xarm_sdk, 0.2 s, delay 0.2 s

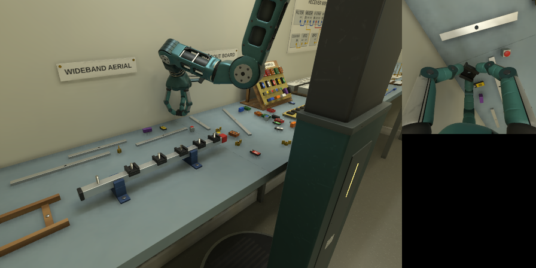R 429 93 59, 0 0 -100, -63 78 0, 28, tips 0 -21 151, 20 12 151, -19 11 152. Base. Camera -291 555 368, 71 -56 -44, -62 -78 0
arm.set_servo_cartesian([428.7, 93.3, 59.4, 180.0, 0.2, -141.2])
arm.set_gripper_position(159)
arm.move_thumb(0.0, -20.6, 150.6)
arm.move_index(20.3, 11.7, 151.5)
arm.move_middle(-19.2, 11.1, 151.7)
base.move(0.0, 0.0, 0.0)

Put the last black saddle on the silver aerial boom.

arm.set_servo_cartesian([428.2, 127.0, 64.8, 180.9, 3.9, -147.1])
arm.set_gripper_position(75)
arm.move_thumb(0.0, -13.9, 148.2)
arm.move_index(8.4, 4.4, 145.5)
arm.move_middle(-6.2, 3.7, 145.5)
